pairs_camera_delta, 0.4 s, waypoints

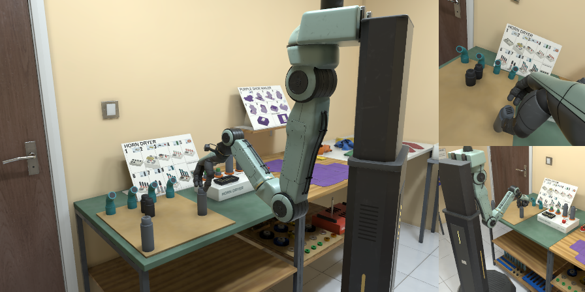R -72 166 1386, -21 98 8, -49 -17 86, 43, tips 19 25 148, 31 88 150, 8 88 150, -13 48 80. Base. Camera 584, -2 -98 -21

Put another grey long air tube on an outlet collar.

position x=+0 y=+18 z=+4 rotation rx=+0.1 ry=+0.0 rz=+0.1 grip=-20 thumb thumb_x=+0 thumb_y=+11 thumb_z=+0 index index_x=+0 index_y=-11 index_z=+0 middle middle_x=+0 middle_y=-12 middle_z=+0 ring ring_x=+0 ring_y=+0 ring_z=+0 | base forward=+0 left=+0 turn_left=+0.0
